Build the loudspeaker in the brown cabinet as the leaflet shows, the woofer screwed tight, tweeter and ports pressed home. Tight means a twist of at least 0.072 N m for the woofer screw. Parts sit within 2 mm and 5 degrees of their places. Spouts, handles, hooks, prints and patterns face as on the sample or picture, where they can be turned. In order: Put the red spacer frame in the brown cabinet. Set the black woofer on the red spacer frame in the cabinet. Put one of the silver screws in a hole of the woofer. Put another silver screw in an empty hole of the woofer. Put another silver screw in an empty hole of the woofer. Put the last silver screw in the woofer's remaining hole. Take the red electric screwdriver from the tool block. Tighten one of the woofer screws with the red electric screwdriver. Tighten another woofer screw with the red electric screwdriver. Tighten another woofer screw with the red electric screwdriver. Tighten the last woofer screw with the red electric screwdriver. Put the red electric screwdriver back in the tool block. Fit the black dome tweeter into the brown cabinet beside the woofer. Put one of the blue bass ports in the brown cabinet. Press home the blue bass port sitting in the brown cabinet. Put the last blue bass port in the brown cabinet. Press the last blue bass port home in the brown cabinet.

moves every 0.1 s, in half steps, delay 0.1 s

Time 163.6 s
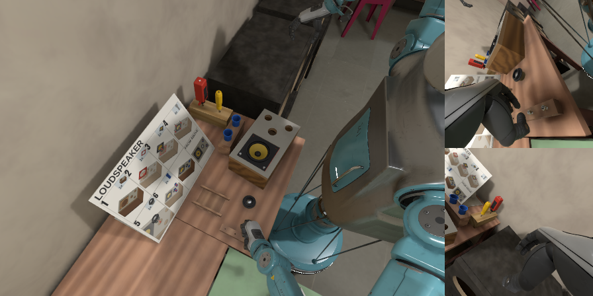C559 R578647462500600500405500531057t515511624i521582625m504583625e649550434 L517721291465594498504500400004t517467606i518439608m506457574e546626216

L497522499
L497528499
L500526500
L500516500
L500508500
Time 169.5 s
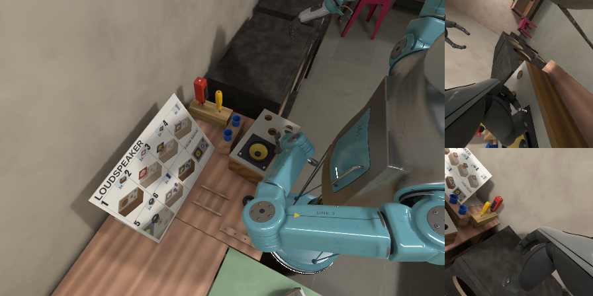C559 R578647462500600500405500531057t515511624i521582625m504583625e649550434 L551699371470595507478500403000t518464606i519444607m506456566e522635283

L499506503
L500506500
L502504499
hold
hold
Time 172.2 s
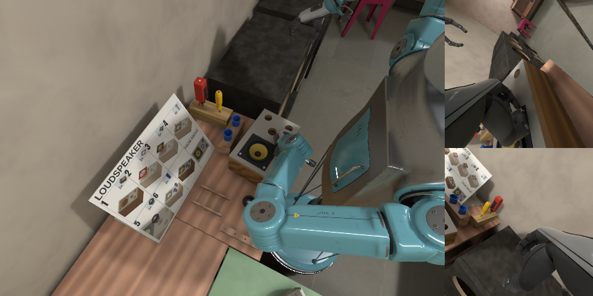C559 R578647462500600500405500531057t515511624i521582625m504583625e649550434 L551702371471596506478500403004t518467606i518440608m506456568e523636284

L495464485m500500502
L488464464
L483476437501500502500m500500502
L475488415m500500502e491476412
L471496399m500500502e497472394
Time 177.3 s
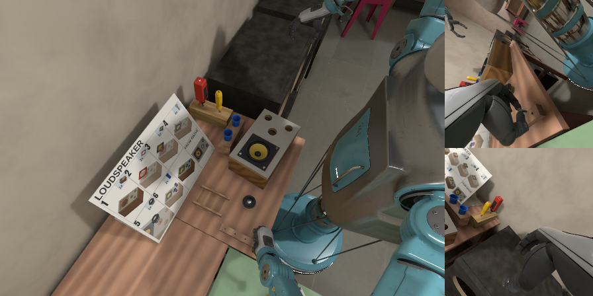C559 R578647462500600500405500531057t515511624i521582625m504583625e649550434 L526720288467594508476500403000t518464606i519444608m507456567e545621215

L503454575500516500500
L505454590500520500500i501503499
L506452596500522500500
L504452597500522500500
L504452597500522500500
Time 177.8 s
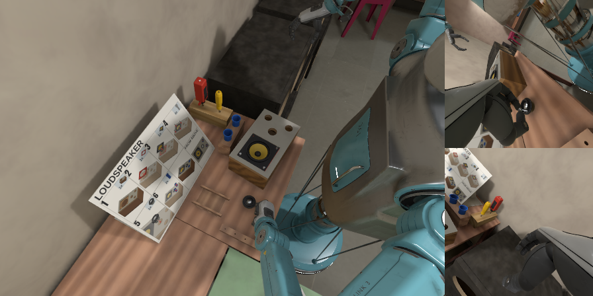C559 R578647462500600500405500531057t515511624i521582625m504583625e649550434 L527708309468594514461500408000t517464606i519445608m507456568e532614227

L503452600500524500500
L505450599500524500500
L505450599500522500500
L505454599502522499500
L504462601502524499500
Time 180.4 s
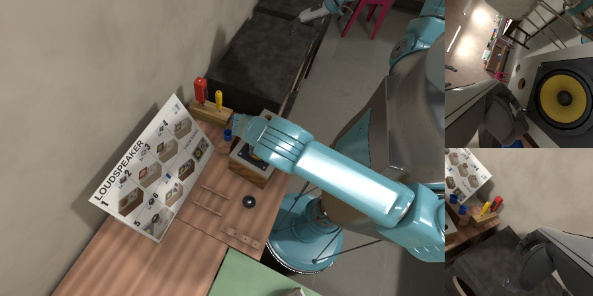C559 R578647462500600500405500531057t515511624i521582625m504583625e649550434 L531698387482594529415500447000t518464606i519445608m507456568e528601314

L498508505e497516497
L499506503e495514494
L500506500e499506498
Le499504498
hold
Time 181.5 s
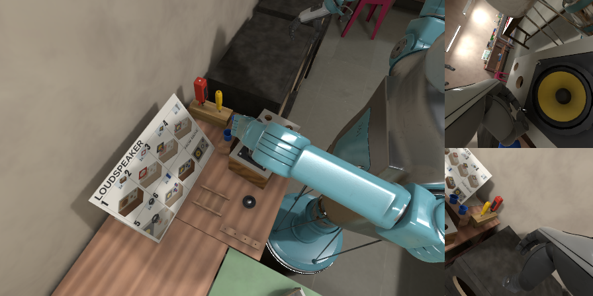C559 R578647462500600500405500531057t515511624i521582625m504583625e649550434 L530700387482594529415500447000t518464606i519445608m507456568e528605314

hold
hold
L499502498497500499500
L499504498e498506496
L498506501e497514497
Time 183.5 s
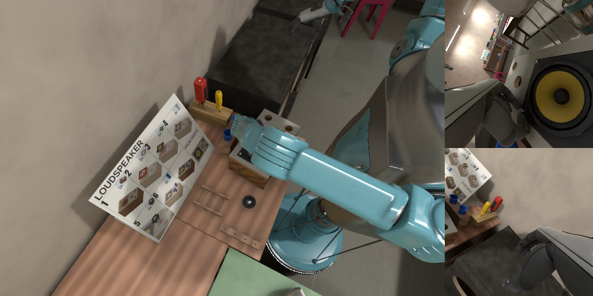C559 R578647462500600500405500531057t515511624i521582625m504583625e649550434 L531702387482594528415500447005t517468607i518441608m507456568e528607313

L498496501497498499500m500501504
L498494501494498496500t500499500m500501505e501502502
L499490503488500492500m500500504
L499486503484500488500e512502517
L498480505478500486500e517508528
L497478503473500484500e519518529
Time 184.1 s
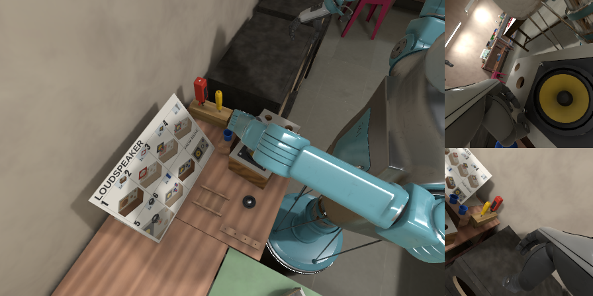C559 R578647462500600500405500531057t515511624i521582625m504583625e649550434 L530700388487597521415500447005t517467607i518439608m507456573e529607315

L497478503476500485500m499500501e518524527
L497482503479500487500e519528522
L499488503485500491500
L500492500490500493500
L500496500
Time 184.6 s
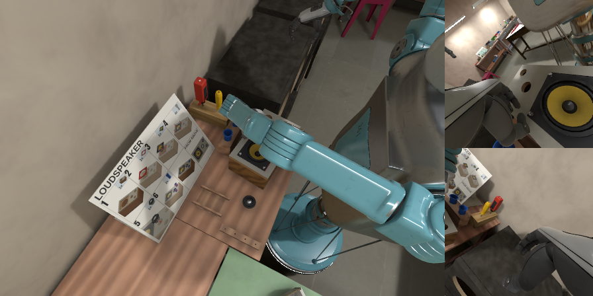C559 R578647462500600500405500531057t515511624i521582625m504583625e649550434 L530695388499600501415500447005t517467607i518439608m506456574e534612321

hold
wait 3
R498500501
R491498500498502505500
R479492498496504515500
R466486498493508523500
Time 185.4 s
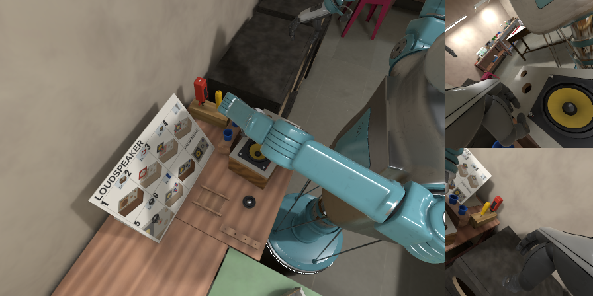C559 R578647462499600500405499532057t515511624i521582625m504583625e650551435 L530695388501600500415500447005t517467607i518439608m506456574e534613322

R452478500490510533500
R440470503489516540500
R433462506485520546500e527548532
R431456511483526549500e532562538
R434452519481532550500e532574543
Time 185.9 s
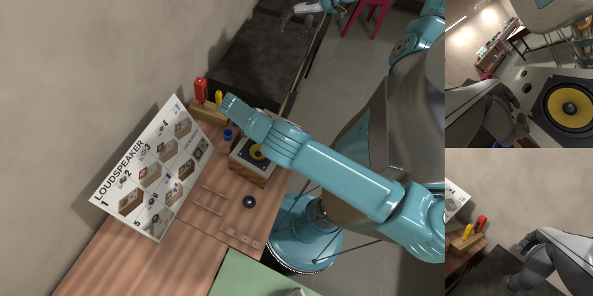C559 R563640462469595493414475544057t515511624i521582625m504583625e655559440 L530695388500600500415500447005t517467607i518439608m506456574e534613322

R440454527480536548500e524582544
R444462532476540544500e514592546
R448478536473540534500e501604548
R452500535476538520500e486610548
R454526529484530503500e468610545
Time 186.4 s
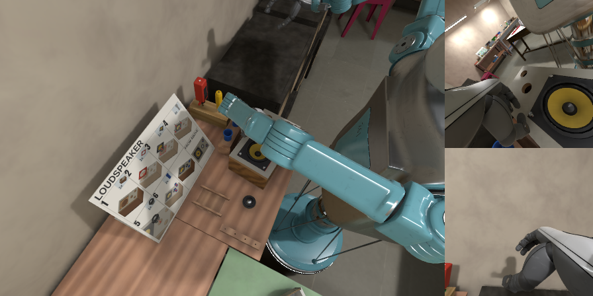C559 R547629469432573493447458574057t515511624i521582625m504583625e660581452 L530695388500600500415500447005t517467607i518439608m506456574e534613322

R453550517490520487500e448610541
R451566502499508472500e437600535
R448572486505494463500e424588525
R446574472509482457500e416574518
R446568456511474456500e413562510
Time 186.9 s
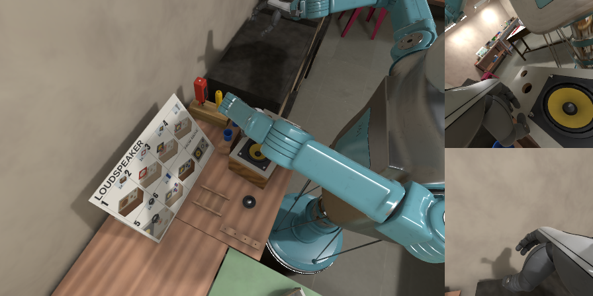C559 R534642472442582497453470583057t515511624i521582625m504583625e647607461 L530695388500600500415500447005t517467607i518439608m506456574e534613322

R447556445514468457500e412548504
R453546438513464459500e411536498
R458534435512462462500e419524495
R465526437513462466500
R472518442511462471500
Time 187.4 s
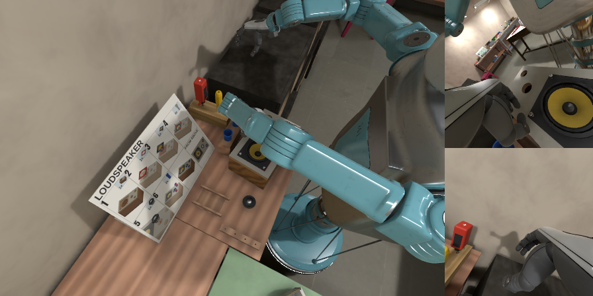C559 R523657458478597494423486563057t515511624i521582625m504583625e624619462 L530695388500600500415500447005t517467607i518439608m506456574e534613322

R477510449509466476500
R484506459507474482500
R489502470505482487500
R493500484504488494500
hold
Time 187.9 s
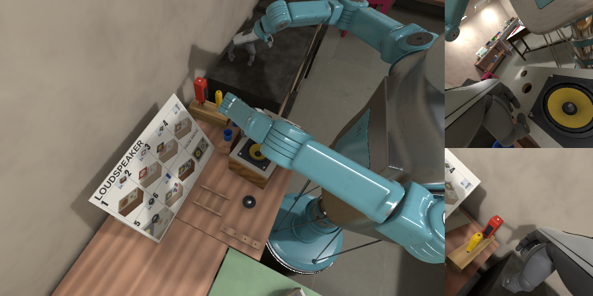C559 R518660446499600499408499540057t515511624i521582625m504583625e611621459 L530695388500600500415500447005t517467607i518439608m506456574e534613322

hold
hold
hold
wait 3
R493504499 L495500494
R481506496499502498500 L488498483e486498482
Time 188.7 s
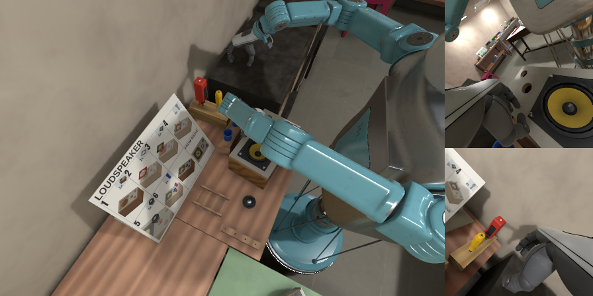C559 R518660446499600500407500537057t515511624i521582625m504583625e610621459 L530695388501600500415500447005t517467607i518439608m506456574e534613322

R458510488 L478494466e471492465
R435512483502504499500 L469490450e461490447
R416518478 L457486434e454490431
R404520475500506500500 L450484422e454494417
R398524473500506500500 L445482415e458500411
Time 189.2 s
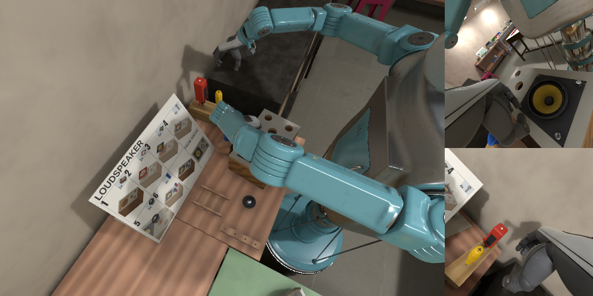C559 R503663442501600500408501540057t515511624i521582625m504583625e597623454 L523692376500600500415500447005t517467607i518439608m506456574e527611311

R398522473501506502500 L444482413e466504414
R409520477 L446484413498500501500e474496422
R424514481501504502500 L446482413e480490430
R449512488 L446480413
R468506492 L444482413500500500500
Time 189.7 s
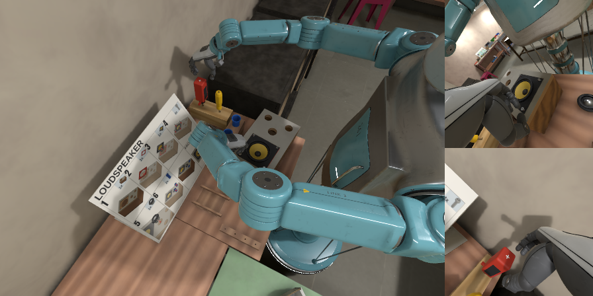C559 R480668436501600499410501544057t515511624i521582625m504583625e575624437 L508688353500600500416500446005t517467607i518439608m506456574e518610290

R486504498 L444482413
L445482415
L447482414
L447484416
L454486426
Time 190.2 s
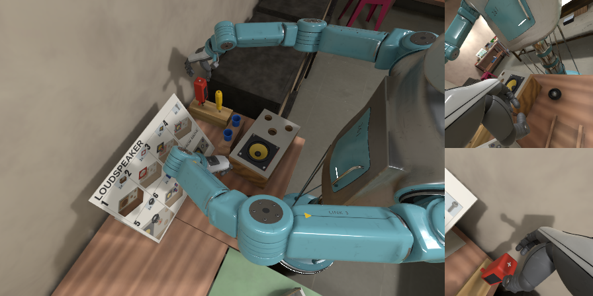C559 R477669436500600500410501544057t515511624i521582625m504583625e572623433 L494683330500600500416500446005t517467607i518439608m506456574e516608275

L463488442
L474492461
L483496477
L493498490
hold
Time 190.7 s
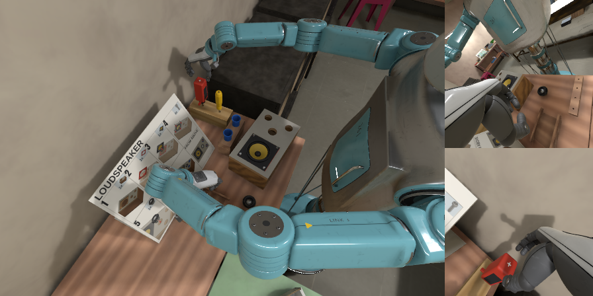C559 R477669436500600500410500544057t515511624i521582625m504583625e572624433 L486681319500600500416500446005t517467607i518439608m506456574e516608270

L500500500
L500500500500498500500
hold
hold
R500508500
R499518498
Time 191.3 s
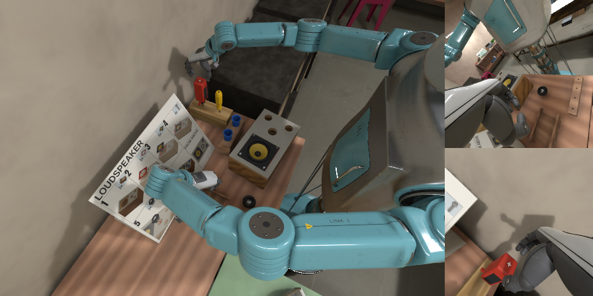C559 R477669436500600500410500544057t515511624i521582625m504583625e572624433 L486681319500600500416500446005t517467607i518439608m506456574e516608270

R499536498
R499548498
R502552499
R501548497501500502500
R499542498
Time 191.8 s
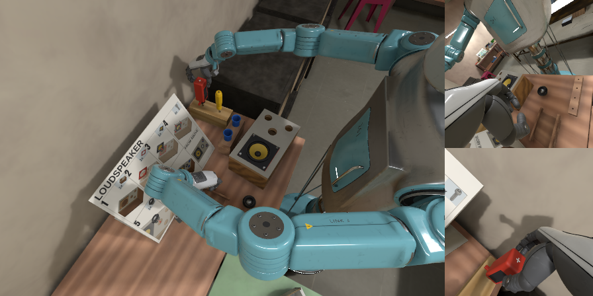C559 R477678435501600500410501544057t515511624i521582625m504583625e572628432 L486681319500600500416500446005t517467607i518439608m506456574e516608270

R500542500
R500542500
R500542500
R500534500
R500524500
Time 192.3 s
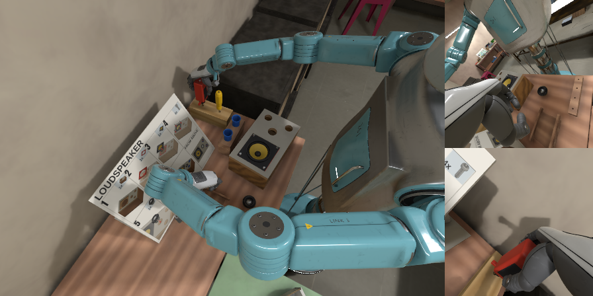C559 R477689435500600500410500544057t515511624i521582625m504583625e572633429 L486681319500600500416500446005t517467607i518439608m506456574e516608270

R500514500
R500504500
hold
Rt500501500i500497500m500498500
Ri500495500m500495500
Ri500495500
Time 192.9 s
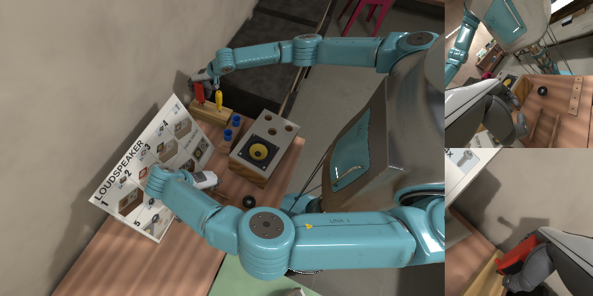C559 R477692435500600500410500544057t515511624i521582625m504583625e572634428 L486681319500600500416500446005t517467607i518439608m506456574e516608270

Ri500495500m500495500
Ri500495500m500495500
Ri500495500m500495500
Ri500495500m500496500
Ri500501500m500495500
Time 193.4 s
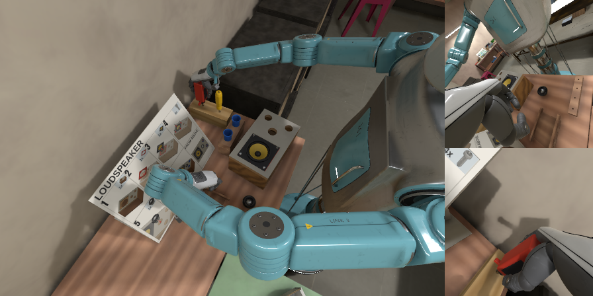C559 R477692435500600500410500544048t515512624i521574625m504575625e572634428 L486681319500600500416500446005t517467607i518439608m506456574e516608270

Rt500509500i500496500m500498500
Rt501524496i500486496m500494498
Rt503537490i499477493m500489496
Rt503533489i499474491m500486495
Rt503535489i499471491m501483495
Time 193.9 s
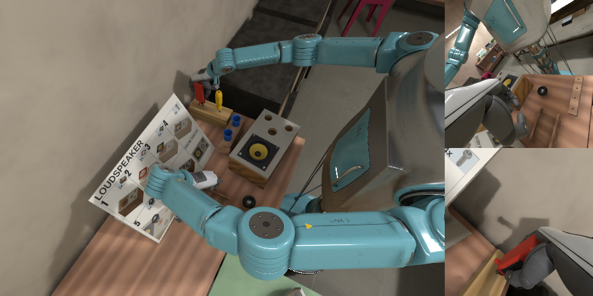C559 R477692435499600500410499544037t516521623i521572625m504572625e572634428 L486681319500600500416500446005t517467607i518439608m506456574e516608270

hold
Rt503535488i499472490
hold
hold
R502490499e495490504
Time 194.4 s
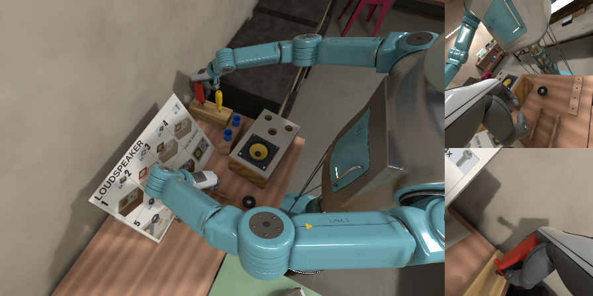C559 R477692435499600501410499544036t515520624i521571625m505571625e572634428 L486681319500600500416500446005t517467607i518439608m506456574e516608270

R502478499e500482511
R500454500
R500434500
R499418498499500498500
R501416497
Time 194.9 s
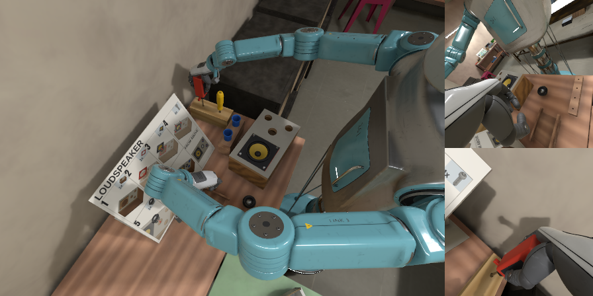C559 R477683435500600500410500544036t516520624i521571625m505571625e572630431 L486681319500600500416500446005t517467607i518439608m506456574e516608270

R504426489500494500500
R510444478500490500500
R519462459499482498500
R524470441500474500500
R533474426500466500500
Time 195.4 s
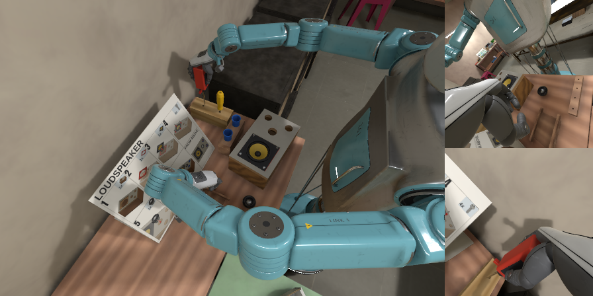C559 R480668429500600500406500535036t516520624i521570625m505571625e574624435 L486681319500600500416500446005t517467607i518439608m506456574e516608270

R538472418500462500500
R539470415499462498500e516494517
R541472414499462498500e510490513
R542472413499460498500e506492508
R544472417498460501500e506494508
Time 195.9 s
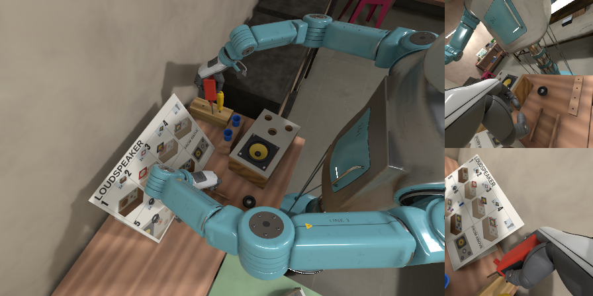C559 R490661408500600501400500502036t516520624i521570625m505571625e578624440 L486681319500600500416500446005t517467607i518439608m506456574e516608270

R545470419498460501500
R547474420499462498500
R550480421499462498500 L500500500
R554486424500460500500
R557492426498460501500
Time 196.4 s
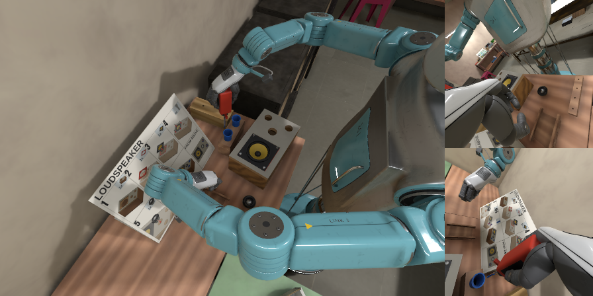C559 R502655387500600501405500468036t516520624i521570625m505571625e579623441 L486681319500600500416500446005t517467607i518439608m506456574e516608270

R560494427497462499500
R560496427499462498500
R560498427500460500500
R563502430500460500500
R565502434499462498500e492502492
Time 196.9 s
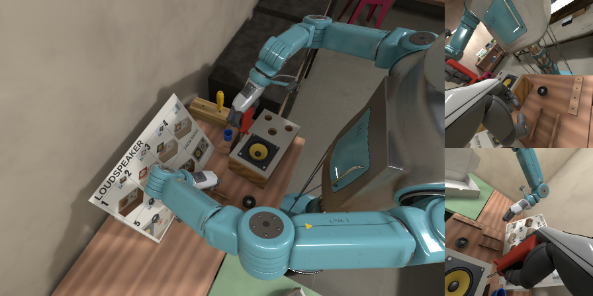C559 R517655368499600500422499437036t516520624i521570625m505571625e578625440 L486681319500600500416500446005t517467607i518439608m506456574e516608270

R567504435499462498500e491502489
R566504436500462500500e489506485
R558506444498466501500e488508483
R546504456497474499500
R532502468499482498500
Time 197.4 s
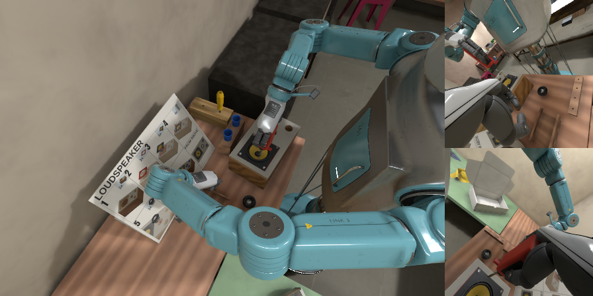C559 R533656352499600499446499416036t516520624i521570625m505571625e576627437 L486681319500600500416500446005t517467607i518439608m506456574e516608270

R520500480500488500500
R509498491
hold
R500498500
hold
hold
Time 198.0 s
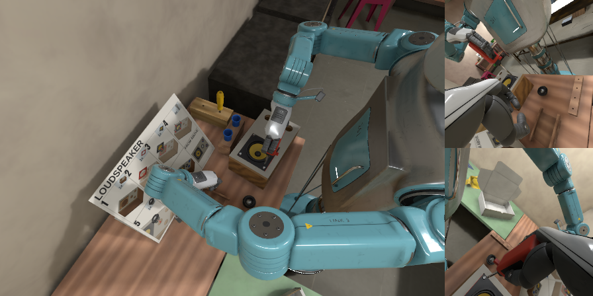C559 R537657349499600499453499412036t516520624i521570625m505571625e575627435 L486681319500600500416500446005t517467607i518439608m506456574e516608270

R502506499
R503516501497500499500
R503522501496498500500
R503520501
R502516499
R502514499
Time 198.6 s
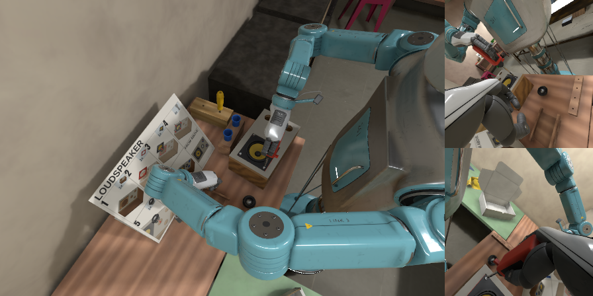C559 R538661349499600497453497412036t516520624i521570625m505571625e576630436 L486681319500600500416500446005t517467607i518439608m506456574e516608270

R500508500
hold
hold
R500504500
R500506500500502500500
hold
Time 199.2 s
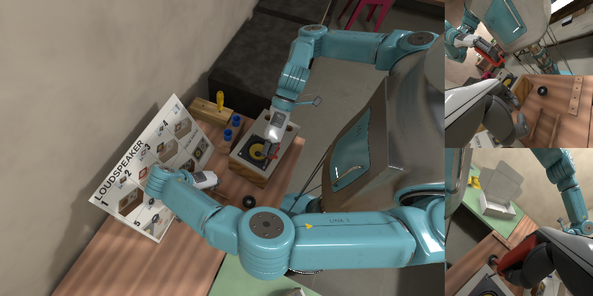C559 R538662348499600497454497412036t515520624i521570625m505571625e577631436 L486681319500600500416500446005t517467607i518439608m506456574e516608270

R501506502500504500500
hold
R500508500t504536488i499473491m500484494
R500508500499502498500
R500508500499504498500
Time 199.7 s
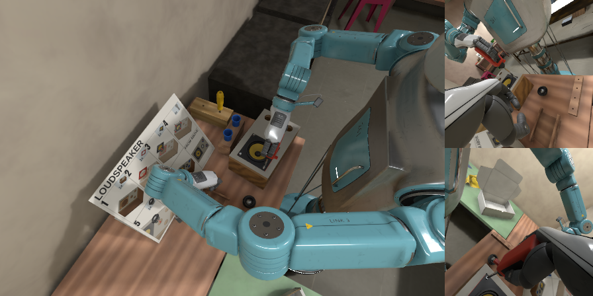C559 R538662348499600497452497413036t515520624i521570625m505571625e577631436 L486681319500600500416500446005t517467607i518439608m506456574e516608270

hold
R501506502500502500500
R501506502500502500500
R500508500500504500500
R500508500
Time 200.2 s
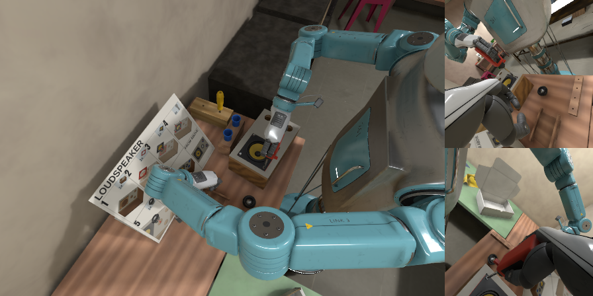C559 R538662349499600497450497414036t516520624i521570626m504571625e577632436 L486681319500600500416500446005t517467607i518439608m506456574e516608270

hold
R500508500502502499500
hold
R501506502499504498500
R501506502
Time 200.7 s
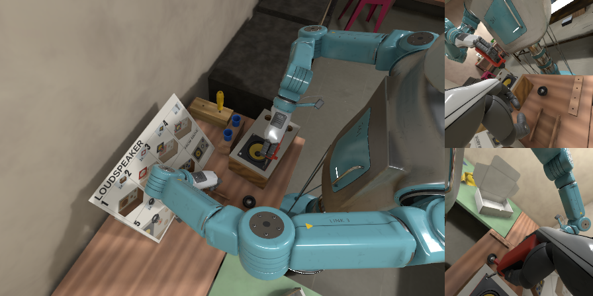C559 R538663348499600498448497415036t516520624i521570626m504571625e577632436 L486681319500600500416500446005t517467607i518439608m506456574e516608270

R501508502500504500500
hold
hold
R500508500499502498500
hold
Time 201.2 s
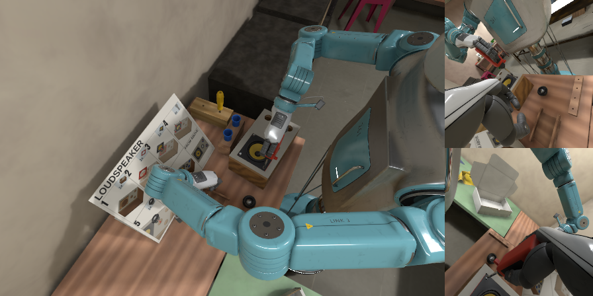C559 R538663348498600497446497416036t516520624i521570626m504571625e577632436 L486681319500600500416500446005t517467607i518439608m506456574e516608270

R500508500500504500500
hold
hold
R501508502499502498500
R501508502499504498500
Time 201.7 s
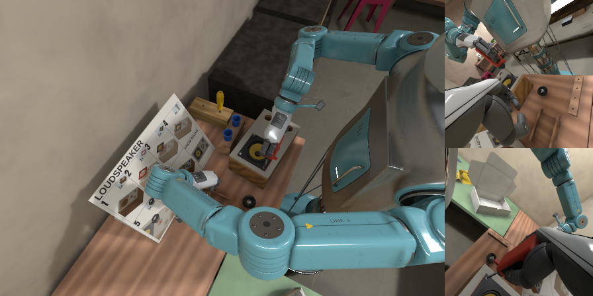C559 R538663348498600497444497417036t516520624i521570626m504571625e577632436 L486681319500600500416500446005t517467607i518439608m506456574e516608270

hold
R500508500502502499500
R500508500502502499500
R500508500500504500500
hold
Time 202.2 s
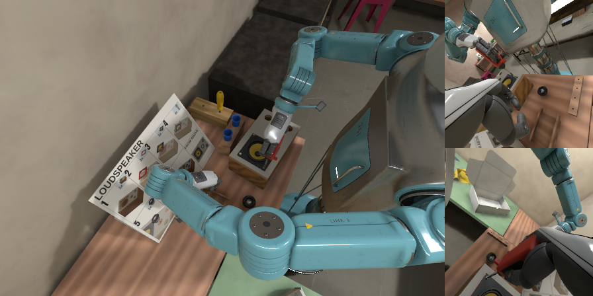C559 R538663348499600498442497418036t516520624i521570626m504571625e577632435 L486681319500600500416500446005t517467607i518439608m506456574e516608270

hold
R501508502499502498500
R501508502499504498500
hold
R500506500500502500500
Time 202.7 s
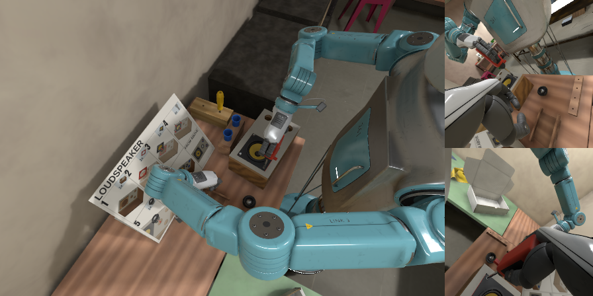C559 R538663348499600497441497420036t516520624i521570626m504571625e577633436 L486681319500600500416500446005t517467607i518439608m506456574e516608270

R500508500502504499500
hold
hold
R501508502500502500500
hold
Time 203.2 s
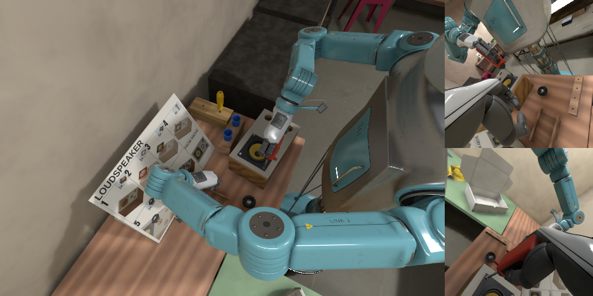C559 R538663348498600498439497421036t516520624i521570626m504571625e577633435 L486681319500600500416500446005t517467607i518439608m506456574e516608270

R501508502499504498500
hold
hold
R500506500500502500500
R502508499500504500500
